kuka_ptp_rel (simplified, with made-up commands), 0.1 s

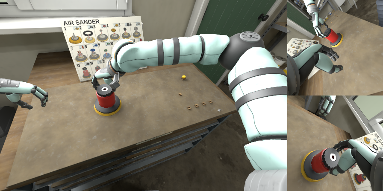R joints 106 55 -86 104 92 -52 49, 560 -32 122, 2 2 -100, 71 71 3, 55, tips 0 7 102, 24 74 105, 6 75 104. L joints 71 66 -43 93 133 -87 -16, 550 200 120, 0 0 -100, -17 99 0, 24, tips 13 -21 105, 20 -58 105, 6 -57 105. Torso joints 164. Base. Head -21 36. Camera 196 -31 476, 60 -29 -74, -35 -93 8

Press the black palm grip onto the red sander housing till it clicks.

R: GRIP(37.9)
R: SET_thumb({thumb_x -0.1, thumb_y 8.9, thumb_z -2.3})
R: SET_index({index_x 0.1, index_y -3.2, index_z -0.1})
R: SET_middle({middle_x -0.2, middle_y -4.5, middle_z -1.0})
L: GRIP(23.3)
